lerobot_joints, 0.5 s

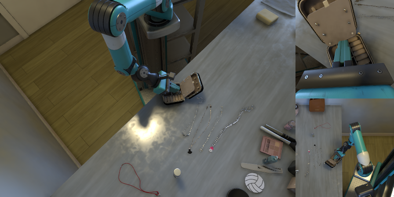R joints 48 59 132 -49 9 69, 546 -153 850, 38 70 -60, 88 -47 0, 0. Torso joints 702. Camera 944 -365 1637, -46 8 -89, 36 93 -10
{"j1.pos": 48.0, "j2.pos": 59.4, "j3.pos": 131.6, "j4.pos": -49.5, "j5.pos": 8.7, "j6.pos": 69.0, "grip.pos": 0, "t1.pos": 702.4}

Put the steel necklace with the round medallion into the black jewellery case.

{"j1.pos": 48.0, "j2.pos": 59.5, "j3.pos": 131.5, "j4.pos": -49.5, "j5.pos": 8.7, "j6.pos": 69.0, "grip.pos": 17, "t1.pos": 702.4}
